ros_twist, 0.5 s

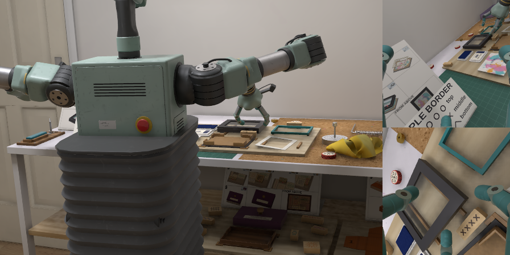R 584 -265 883, 62 -6 -78, -77 8 -63, 83, tips 0 -49 146, 44 25 146, -43 25 146. L 433 317 1029, 65 -75 -10, -74 -66 11, 142, tips 0 82 147, 71 -41 147, -71 -41 147. Base. Camera -1410 -550 1313, 94 25 -22, 25 -97 -5

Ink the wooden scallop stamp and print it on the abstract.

right_twist: {linear: {x: 0.134, y: -0.159, z: 0.008}, angular: {x: 0.03, y: 0.13, z: -0.05}}
right_gripper: {position: 0.083}
right_thumb: {thumb_x: 0.000, thumb_y: 0.000, thumb_z: 0.000}
right_index: {index_x: 0.000, index_y: 0.000, index_z: 0.000}
right_middle: {middle_x: 0.000, middle_y: 0.000, middle_z: 0.000}
left_twist: {linear: {x: 0.001, y: -0.001, z: 0.000}, angular: {x: 0.00, y: 0.00, z: 0.00}}
left_gripper: {position: 0.142}
left_thumb: {thumb_x: 0.000, thumb_y: 0.000, thumb_z: 0.000}
left_index: {index_x: 0.000, index_y: 0.000, index_z: 0.000}
left_middle: {middle_x: 0.000, middle_y: 0.000, middle_z: 0.000}
cmd_vel: {linear: {x: 0.000, y: 0.000}, angular: {z: 0.000}}
